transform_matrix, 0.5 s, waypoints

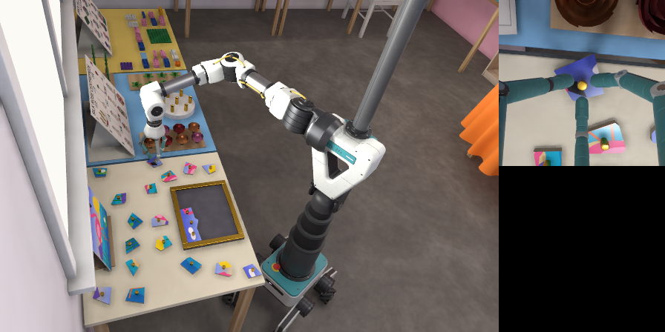R 316 -679 36, 0 0 -100, -60 80 0, 22, tips 0 -17 200, 15 9 199, -15 9 200. Base. Camera 1061 311 1328, -58 -39 -72, -67 72 16
matrix: -0.800 -0.599 0.000 0.316 -0.599 0.800 -0.004 -0.679 0.002 -0.004 -1.000 0.036; gripper: 0.022; thumb: 0.000 -0.017 0.200; index: 0.015 0.009 0.199; middle: -0.015 0.009 0.200
base: 0.000 0.000 0.000

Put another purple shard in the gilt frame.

matrix: -0.800 -0.600 0.000 0.317 -0.600 0.800 -0.004 -0.678 0.002 -0.004 -1.000 0.022; gripper: 0.008; thumb: 0.000 -0.008 0.200; index: 0.009 0.005 0.199; middle: -0.008 0.004 0.200
